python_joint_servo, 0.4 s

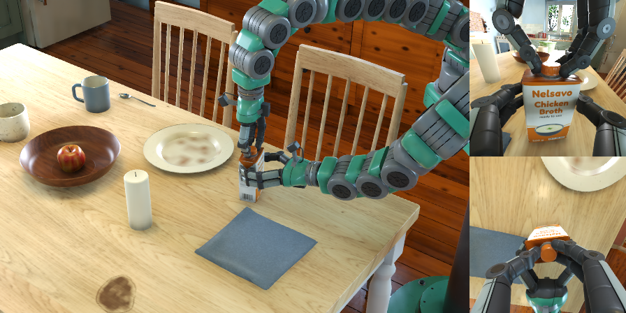R joints -9 22 -7 5 6 32 147, 755 43 136, 0 0 -100, -56 -83 0, 16, tips 0 -18 144, 12 13 145, -12 17 145. L joints -7 17 28 30 109 17 -105, 747 50 88, 78 -60 -17, -61 -79 0, 67, tips 0 45 146, 12 -40 147, -12 -39 147. Camera 1045 1355 1011, -16 -82 -56, -98 19 0
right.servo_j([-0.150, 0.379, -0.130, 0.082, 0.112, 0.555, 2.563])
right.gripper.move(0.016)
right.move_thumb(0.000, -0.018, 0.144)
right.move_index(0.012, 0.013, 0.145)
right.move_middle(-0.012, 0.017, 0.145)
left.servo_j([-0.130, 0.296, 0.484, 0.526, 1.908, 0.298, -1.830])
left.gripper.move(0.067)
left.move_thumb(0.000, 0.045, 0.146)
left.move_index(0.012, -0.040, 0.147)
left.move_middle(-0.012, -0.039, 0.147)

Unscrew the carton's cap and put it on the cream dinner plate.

right.servo_j([-0.087, 0.384, -0.172, 0.075, 0.141, 0.556, 2.156])
right.gripper.move(0.000)
right.move_thumb(0.000, 0.007, 0.133)
right.move_index(0.012, -0.003, 0.138)
right.move_middle(-0.012, -0.001, 0.138)
left.servo_j([-0.132, 0.296, 0.483, 0.525, 1.905, 0.298, -1.824])
left.gripper.move(0.053)
left.move_thumb(0.000, 0.027, 0.144)
left.move_index(0.012, -0.024, 0.145)
left.move_middle(-0.012, -0.024, 0.145)
